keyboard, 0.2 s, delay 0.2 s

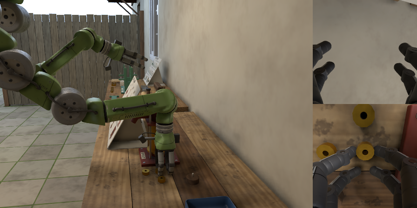R 28 466 840, 0 100 0, -15 0 99, 22, tips 18 -18 147, 18 20 147, -18 15 146, -18 -14 146. L -86 113 1190, 80 41 43, -47 0 88, 102, tips 19 59 146, 18 -59 147, -18 -59 147, -18 58 147. Base. Camera 482, 0 25 97, 100 0 0

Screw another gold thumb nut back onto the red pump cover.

R> x18 thumb 0 10 -6 index 0 -12 -9 middle 0 -13 -8 ring 0 12 -8
